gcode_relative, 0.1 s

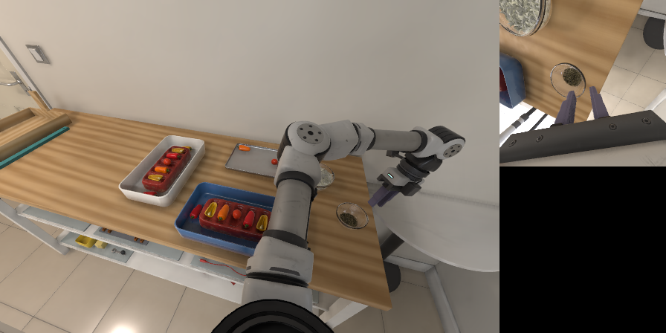R 716 -254 63, -17 29 -94, 47 -82 -33, 27. Base. Head 16 43. Camera 250 22 562, 71 20 -68, 27 -96 0

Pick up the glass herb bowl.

G91 G1 X0.4 Y2.1 Z-8.1
